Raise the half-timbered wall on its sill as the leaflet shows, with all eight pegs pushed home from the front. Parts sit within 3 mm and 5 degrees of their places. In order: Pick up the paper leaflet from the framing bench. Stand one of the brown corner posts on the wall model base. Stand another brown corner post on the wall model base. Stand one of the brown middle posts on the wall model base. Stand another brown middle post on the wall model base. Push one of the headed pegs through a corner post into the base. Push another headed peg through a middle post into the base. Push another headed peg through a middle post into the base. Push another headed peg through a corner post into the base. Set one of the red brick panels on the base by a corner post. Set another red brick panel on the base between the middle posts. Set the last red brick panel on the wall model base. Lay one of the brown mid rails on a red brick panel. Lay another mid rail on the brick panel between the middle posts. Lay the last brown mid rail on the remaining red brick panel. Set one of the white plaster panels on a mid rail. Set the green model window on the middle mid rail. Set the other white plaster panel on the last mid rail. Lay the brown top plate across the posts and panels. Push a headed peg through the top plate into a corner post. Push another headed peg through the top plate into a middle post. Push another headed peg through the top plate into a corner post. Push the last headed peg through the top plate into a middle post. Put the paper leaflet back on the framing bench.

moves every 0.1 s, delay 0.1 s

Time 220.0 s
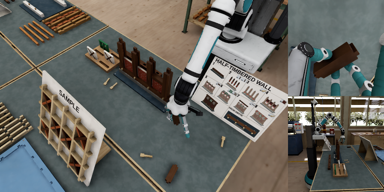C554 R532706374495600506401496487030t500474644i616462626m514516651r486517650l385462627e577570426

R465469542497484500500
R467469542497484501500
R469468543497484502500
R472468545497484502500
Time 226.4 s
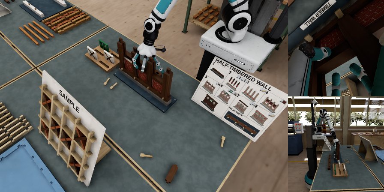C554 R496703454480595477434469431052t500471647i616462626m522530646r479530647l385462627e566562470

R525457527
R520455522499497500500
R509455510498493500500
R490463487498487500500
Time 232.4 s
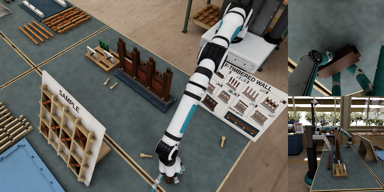C554 R529747314517598489583480448035t500482650i616462626m516525650r484524651l385462627e565635396

Rt500492497m498491499
Rt500492497r503491498
Rt500493495m499493499r501493498
hold
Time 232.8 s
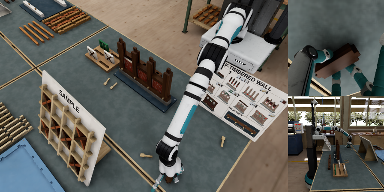C554 R530748314517598489583480448032t500476646i616462626m515519651r486519651l385462627e565635396

Rt500509502m499497500r501496499
Rt500509504m499496500r502496499
Rm499495499r503494498
R500499502m497490497r503490496
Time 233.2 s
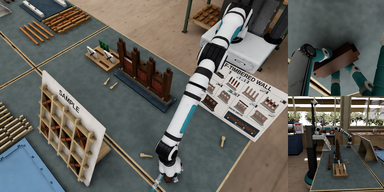C554 R529748314517598489583480448030t500476648i616462626m515518651r487517650l385462627e565635396

Rt500506498m497489497r503489496
Rm498491497r502491497
hold
Rm498492497
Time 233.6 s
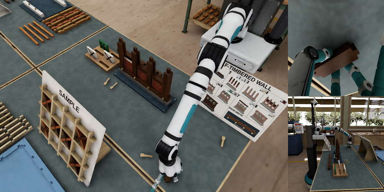C554 R529747314517598489583480448029t500475649i616462626m514516652r487517651l385462627e565634396

R500498502
R501484502
R499469505500501500500
R489461519502507498500
R479465537505513496500
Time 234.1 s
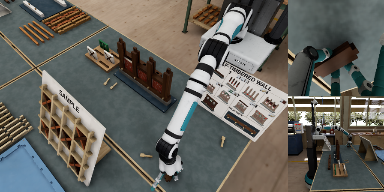C554 R529741314517598489583480447029t500474649i616462626m514516652r487516650l385462627e565628397

R473468546506515496500
R473471548506514496500
R474473549505514496500
R475474549505515497500
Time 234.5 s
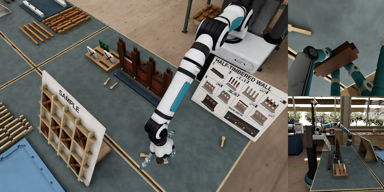C554 R519727332520598492569480430029t500474649i616462626m514516652r487516650l385462627e559611405

R475474550505515497500
R475475551505515497500
R475475551504515498500
R476475551504515499500
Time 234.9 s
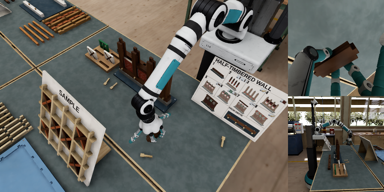C554 R508716354523597493550482415029t500474649i616462626m514516652r487516650l385462627e555598417

R478475552504516499500
R478475552503516500500
R479475551503516500500
R480475551503516500500
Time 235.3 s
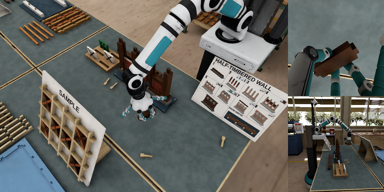C554 R498706376522597492528486405029t500474649i616462626m514516652r487516650l385462627e553586430

R480474551502517501500
R481474552502517502500
R482474552502517502500
R483473551502517502500
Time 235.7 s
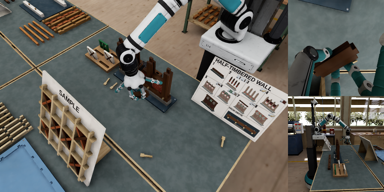C554 R489695399518598489502489401029t500474649i616462626m514516652r487516650l385462627e554577443

R484473552502517502500
R484474552502517502500
R485475552502517503500
R486475553502516503500
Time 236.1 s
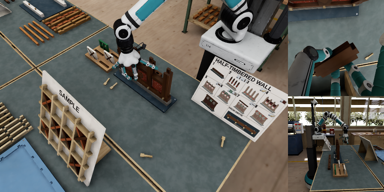C554 R482683421512598487476491403029t500474649i616462626m514516652r487516650l385462627e558569455

R488477554501516504500
R489479555501516504500
R491480556502516504500
R493483556503516504500
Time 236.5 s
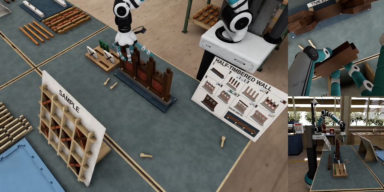C554 R476674445504599487454490412029t500474650i616462626m514516652r487516650l385462627e563564465

R495487553502515505500
R498492547502513505500
R500498534502509504500
R501503521502505502500
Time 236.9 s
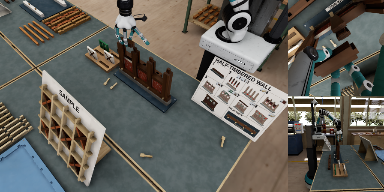C554 R473668468494599489436488424029t500474650i616462626m514516652r487516650l385462627e568561473

R501507510
R501508503
R501505500
hold
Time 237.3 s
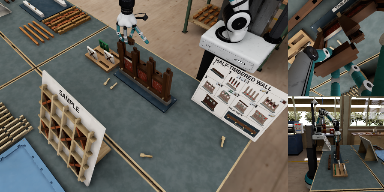C554 R473671474492599491432488427029t500474650i616462626m514516652r487516650l385462627e567561474

hold
hold
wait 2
R502499499
hold
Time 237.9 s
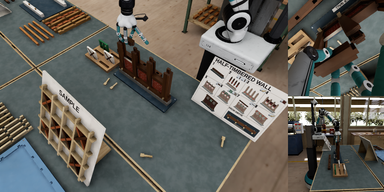C554 R473672474492599492433488427029t500474650i616462626m514516652r487516650l385462627e567561474

hold
hold
R500503500501501498500
R499507499502501497500
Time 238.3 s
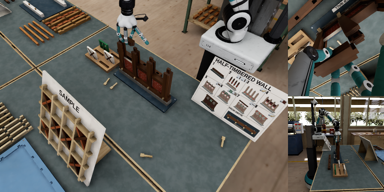C554 R473672474492599492432489427029t500474650i616462626m514516652r487516650l385462627e567561474

R499513499502500498500
R501515500501500499500
R502513500
R502510500
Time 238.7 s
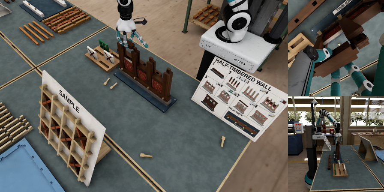C554 R472678473496600494432493427029t500474650i616462626m514516652r487516650l385462627e563563473

R502510500499500501500
R501512501498500502500
R502518501496500504500
R502524501495500505500
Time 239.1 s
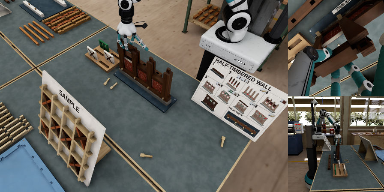C554 R472683473494599492432490428029t500474650i616462626m514516652r487516650l385462627e562565474

R502531501495500505500
R501534501496500504500
R502534501
R501529500
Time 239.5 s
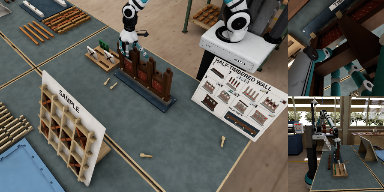C554 R473697473488598486433481428029t500474649i616462626m514516652r487516650l385462627e557568476

R501521500
R501513500
R502508500
R501504500
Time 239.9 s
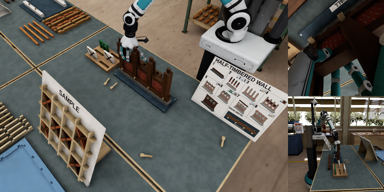C554 R473706473488598486433481428029t500474650i616462626m514516652r487516650l385462627e552572476

R501502500
hold
hold
Rt500487499m504506500r496506500
Rt500490497m504507500
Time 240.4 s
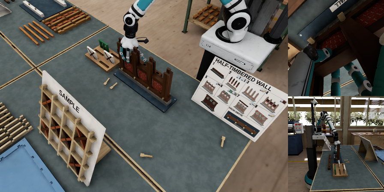C554 R473707473487598486433481428029t500474649i616462626m514516652r487516650l385462627e552573476

Rt500490497m503507500r496507500l498500498
Rt500497499m504507499r496506499l499500498
Rt500502501m504506500r495507500l499500499
Rm503503500
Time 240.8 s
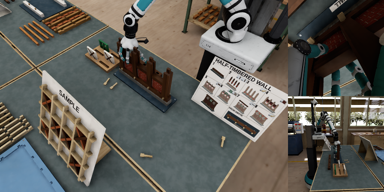C554 R473707473487598485433481428046t500463646i616462626m518523651r483522650l384463626e551573476

Rt500503502r497503501
Rt500502501
hold
hold
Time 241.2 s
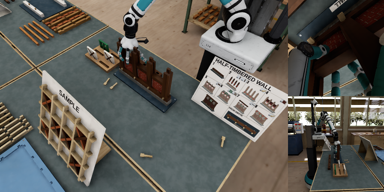C554 R473707473487598485433481428051t500467649i616462626m521526651r479527650l384463626e551573477

R504484503t500507498i497501503m492492495r508491496l503501503
R509469508t500510498
R518461517t500506498m493493496
R524460526t500505497i497501503m495494497r505494497l501500501
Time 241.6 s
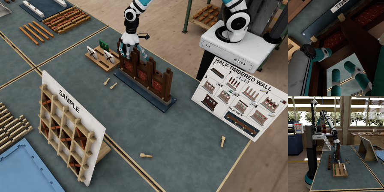C554 R475699476487598485433481428033t500475647i613463628m514519647r485520647l388464630e556569477

R523462533499501500500t500503500i499500500m499499500r501499500l499499499
R516467536499502499500t500503499i499501501m499498499r501498499
R497477541499505498500t500506498i496501503m498497498r503496498l502501501
R477488544498508499500t500500501i501500499m501502501r499501501l499500499
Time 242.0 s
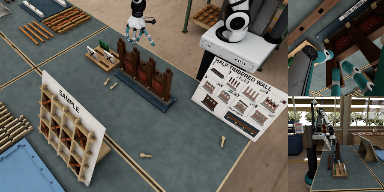C554 R483683490487598485431480430025t500479646i612464630m512516646r488517646l388463630e569560481

R463500540497508499500r499502501
R456508533497507499500t500497502
R453518523499505498500
R454527514501502497500
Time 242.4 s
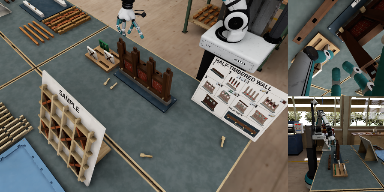C554 R466684507487598482423479439027t500478647i612464629m513518647r487518646l387463629e559569489

R459535507503498496500
R463541502505495496500
R464543500508493496500
R465543501509492497500
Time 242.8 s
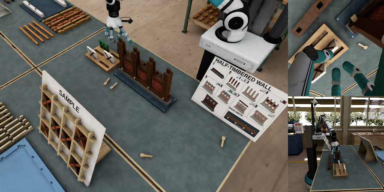C554 R448701510495599486425488436028t500478647i612464629m513518647r487518647l387463629e540589493

R469540501509493499500
R475535501508495500500
R484528500506497500500
R492522500
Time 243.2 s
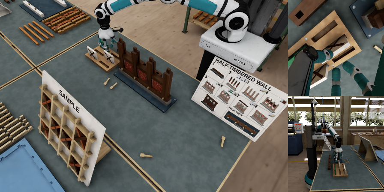C554 R435717511500600498431498428028t500478647i612464629m513518647r487518647l387463629e529614491

R497515499502499501500
R500509499
R501503499
R501500500
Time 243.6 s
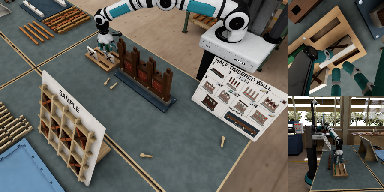C554 R434724511500600500431500427028t500478647i612464629m513518647r487518647l387463629e526622490

hold
hold
R501506500
R501513500500500499500
R501516499
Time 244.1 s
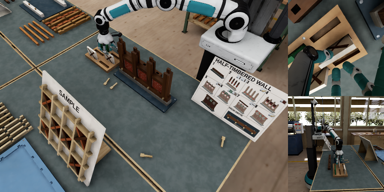C554 R434725511499600500431500427028t500478647i612464629m513518647r487518647l387463629e526624491

R501513499
R502510500
R502506500
R502503500
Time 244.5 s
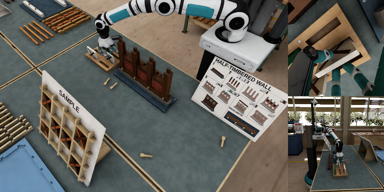C554 R434731511501600500431501427028t500478647i612464629m513518647r487518647l387463629e525630491

hold
hold
hold
Rt500504500m498497500r502497500
Rt500505500m497495500r503496500
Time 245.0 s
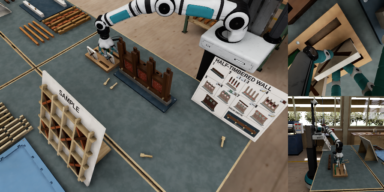C554 R434733511501600500431501427028t500478647i612464629m513518647r487518647l387463629e525630491

Rt500505500r503496500
Rt500505500m497495500r503496500
Rt500505500m496495500r503496500
Rt500505500m496495500r503495500
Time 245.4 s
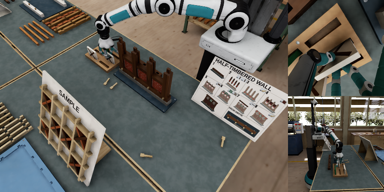C554 R434733511501600500431501427016t500485647i612464629m509513647r491513647l387463629e525630491

Rt500506500r503495500
Rt500502499r501498499
Rt500506496i499500501m497494496r502496497l501500501
Rt500510494i497501503m494491494r505493495l505502505
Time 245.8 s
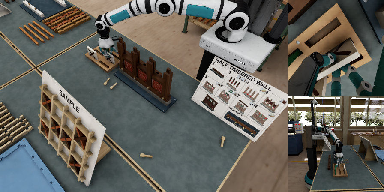C554 R434732511501600500431501427011t500486648i612464629m508511648r492511648l387463629e525630491

Rt500513493i494502505m493490493r506491494l506502505
Rt500512493i494502505l506502505
Ri494502505l506502505
Ri494502505m494490493l506502505
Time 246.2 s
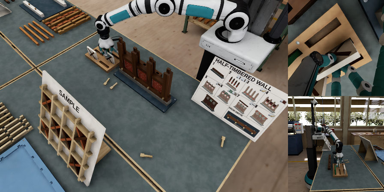C554 R434733511501600500431501427009t500487647i607465634m507511647r493511647l393465635e525630491

Ri494502504l506502505
Ri494502504m495490494l506502504
R501489500i494502504l503501502
R501473500i493502504
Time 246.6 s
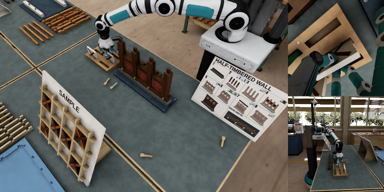C554 R434732511501600500431501427009t500487647i600468639m507510647r493511647l401468640e525630491

R501457500i493502504l503501502
R502445500i493502504
R506440499498497500500
R513440496495491499500
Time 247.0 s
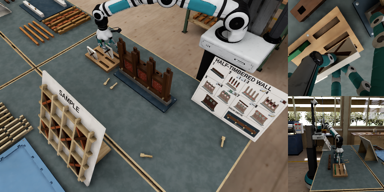C554 R434713511500600500432500427009t500487647i592470644m507510647r493511647l403469642e527618490

R515441494492487501500
R511440493492486505500
R507440490492488508500
R504441483493491510500
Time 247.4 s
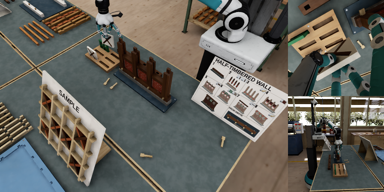C554 R438687508496599490447489416009t500487647i590470645m507510647r493511647l404469642e535598491

R506448473494494509500
R512457462495497506500
R521468456497500502500
R530477454499502497500
